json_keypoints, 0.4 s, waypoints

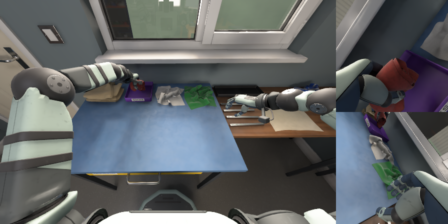R 488 -308 929, 13 10 -99, 81 56 17, 36, tips 12 15 104, 18 64 106, 3 63 105, -11 64 102. L 714 190 907, 15 -1 -99, -98 10 -15, 15, tips 13 -25 105, 18 -53 105, 3 -52 105, -11 -46 103. Base. Head 0 49. Camera 132 -1 1328, 66 0 -75, 0 -100 0
{"right": {"points": [472.3, -320.5, 1046.8, 465.5, -323.5, 923.9, 510.6, -292.4, 933.1], "thumb": [12.5, 15.3, 104.4], "index": [17.9, 63.6, 105.5], "middle": [3.1, 63.2, 105.2], "ring": [-10.8, 64.3, 102.4]}, "left": {"points": [695.9, 191.8, 1025.2, 696.4, 192.0, 903.9, 730.8, 188.5, 909.1], "thumb": [12.6, -24.9, 104.6], "index": [18.1, -52.5, 105.2], "middle": [3.1, -52.3, 105.5], "ring": [-10.8, -46.3, 102.5]}, "base": [0.0, 0.0, 0.000], "head": [0.001, 0.849]}

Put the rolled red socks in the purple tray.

{"right": {"points": [472.6, -320.4, 1046.6, 465.7, -323.6, 923.7, 511.0, -292.3, 933.0], "thumb": [12.7, 14.7, 104.4], "index": [17.9, 64.0, 105.5], "middle": [3.1, 63.3, 105.1], "ring": [-10.8, 64.4, 102.4]}, "left": {"points": [699.0, 186.2, 996.3, 697.6, 186.7, 875.2, 730.2, 183.9, 879.3], "thumb": [12.7, -25.6, 104.6], "index": [18.0, -51.6, 105.0], "middle": [3.2, -51.4, 104.6], "ring": [-10.8, -46.0, 102.5]}}
